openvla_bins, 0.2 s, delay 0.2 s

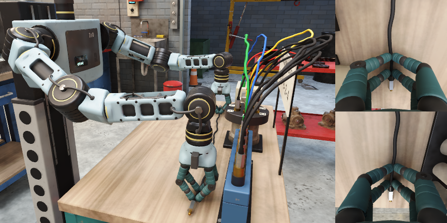R 70 191 651, 0 94 34, 96 9 -25, 0, tips 19 -2 130, 19 11 131, -19 8 131, -19 -9 131. L 230 -5 1200, 1 94 35, -97 -8 24, 0, tips 18 8 128, 19 -7 127, -19 -8 128, -19 9 128. Base. Camera 417, 0 -94 -34

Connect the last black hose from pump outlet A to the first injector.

127 125 128 128 128 128 0 128 128 128 128 128 128 128 128 128 128 128 128 126 125 127 128 128 128 0 128 128 128 128 128 128 128 128 128 128 128 128 128 128 128
